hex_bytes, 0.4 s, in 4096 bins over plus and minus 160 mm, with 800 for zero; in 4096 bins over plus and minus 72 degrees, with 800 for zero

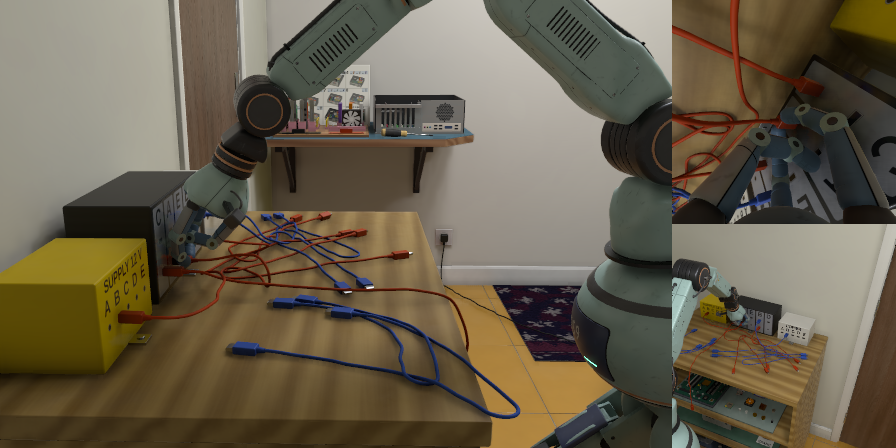R -221 296 904, -47 88 3, -88 -48 7, 18, tips 0 29 102, 11 -2 141, -11 -1 142. Base. Camera 1160, 0 26 96, 100 1 0

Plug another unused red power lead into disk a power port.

7FF7CA7E2800800800F9C800800800800800800800800800800800800
